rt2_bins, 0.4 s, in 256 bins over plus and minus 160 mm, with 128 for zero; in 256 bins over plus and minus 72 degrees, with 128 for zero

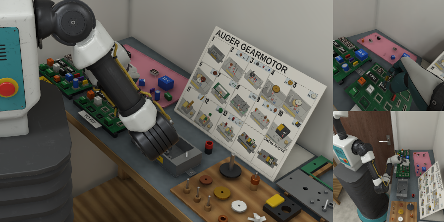R 341 -350 78, 23 22 -95, 67 -74 -1, 6, tips 15 32 124, 15 63 125, 6 43 70, -10 41 62, -21 39 56. Base. Camera -1102 -74 1039, 78 -24 -58, -25 -96 6

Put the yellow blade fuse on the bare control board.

0 128 128 128 128 128 128 255 128 128 128 128 128 128 128 128 128 128 128 128 128 128 128 135 159 107
